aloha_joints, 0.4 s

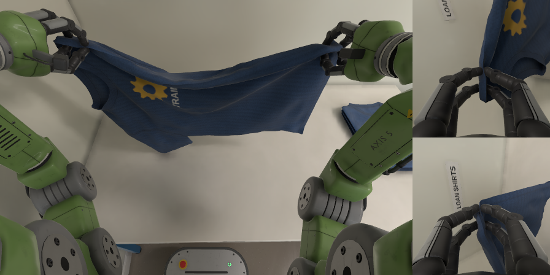R joints 22 -6 81 100 139 150 -64, 505 -277 494, 88 1 -48, -48 -1 -88, 0, tips 19 -9 146, 18 6 144, -18 10 146, -18 -10 146. L joints 32 12 64 106 155 161 98, 500 272 513, 87 -20 -45, -38 29 -88, 0, tips 18 10 144, 18 -4 142, -18 -8 143, -18 9 144. Torso joints 707. Base. Head 0 56. Camera 104 0 742, 56 0 -83, 0 -100 0
[0.560, 0.201, 1.110, 1.851, 2.697, 2.802, 1.715, 0.00, 0.018, 0.010, 0.144, 0.018, -0.004, 0.142, -0.018, -0.008, 0.143, -0.018, 0.009, 0.144, 0.385, -0.105, 1.406, 1.747, 2.434, 2.625, -1.125, 0.00, 0.019, -0.009, 0.146, 0.018, 0.006, 0.144, -0.018, 0.010, 0.146, -0.018, -0.010, 0.146, 0.707, 0.000, 0.000, 0.000, 0.001, 0.970]

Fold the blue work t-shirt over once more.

[0.569, 0.180, 1.132, 1.871, 2.666, 2.817, 1.735, 0.00, 0.018, -0.010, 0.133, 0.018, 0.021, 0.127, -0.018, 0.021, 0.126, -0.018, -0.021, 0.126, 0.467, -0.116, 1.354, 1.788, 2.514, 2.624, -1.134, 0.00, 0.019, 0.014, 0.132, 0.018, -0.023, 0.125, -0.018, -0.024, 0.125, -0.018, 0.024, 0.124, 0.707, 0.000, 0.000, 0.000, -0.001, 0.970]
